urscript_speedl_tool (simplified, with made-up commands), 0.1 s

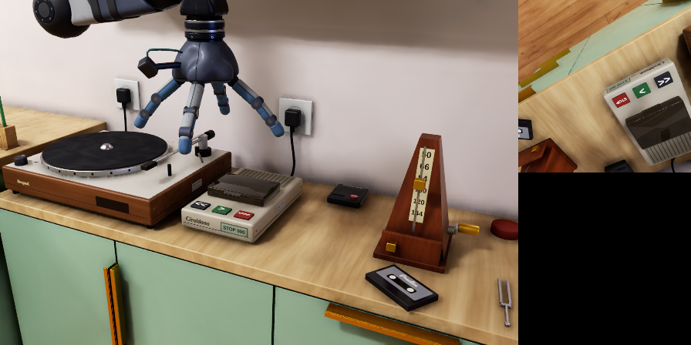R -79 230 751, 0 100 0, 18 0 98, 150, tips 0 -113 127, 114 0 129, 0 114 129, -114 0 129. Base. Camera 460, 0 36 93, 100 -1 0

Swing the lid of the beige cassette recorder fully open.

speedl(in_tool([0.000, 0.000, 0.105, 0.00, 0.00, 0.00]), a=5)
rq_move(0)
set_thumb([0.000, 0.000, 0.000])
set_index([0.000, 0.000, 0.000])
set_middle([0.000, 0.000, 0.000])
set_ring([0.000, 0.000, 0.000])
set_base([0.000, 0.000, 0.00])
